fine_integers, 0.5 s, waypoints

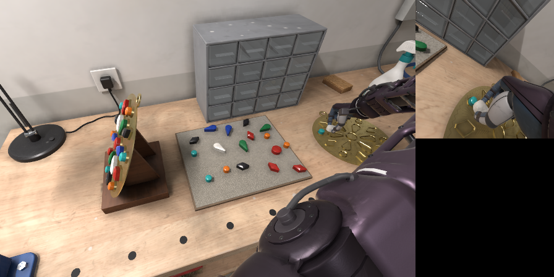R 194 -706 937, 0 2 -100, 72 -69 -2, 10, tips 13 23 104, 13 53 105, 6 38 53, -8 36 47, -18 35 43. Base. Head -43 46. Camera 108 -59 1407, 51 -47 -72, -68 -73 0
19378,-70582,93749,-28662,-12289,-83,994,1257,2292,10417,1273,5336,10499,570,3756,5289,-838,3568,4744,-1828,3466,4276,0,0,0,-7512,8046

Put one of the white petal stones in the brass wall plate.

18357,-73763,92263,-29740,-10184,-21,0,1391,3868,9952,1512,3848,10008,568,3758,5282,-847,3538,4766,-1782,3424,4350,6,16,6,-7487,8046
